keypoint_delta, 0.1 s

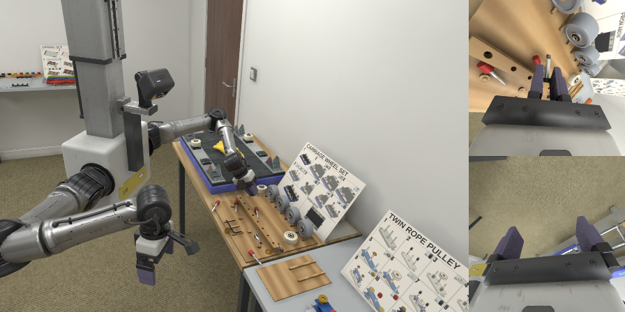R -148 616 589, 0 100 0, -23 0 -97, 94. L 143 834 1258, 57 82 -6, 73 -54 -42, 15. Base. Camera 932, 3 46 89, 100 -7 0

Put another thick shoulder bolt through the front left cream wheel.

R500500500500501501500500501 L473481547483516518500499491 B500500500
